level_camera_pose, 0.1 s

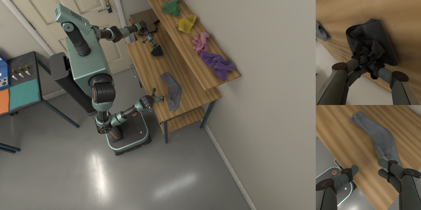R -75 1215 660, 27 79 55, 95 -13 -29, 39, tips 0 -29 146, 12 27 147, -12 28 147. L -89 1297 1242, 55 69 -46, 0 55 83, 0, tips 0 7 145, 12 -6 148, -12 -4 146. Base. Camera 2148, -6 90 44, 100 6 0
R481804415527579555595487471039t500500500i500500500m500500500 L478824560555569454500555583000t500500500i500500500m500500500 B500500500

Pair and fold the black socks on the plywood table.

R481804415527579555595487471040 L478824560555569454500555583001t500490494i500509493m500506495
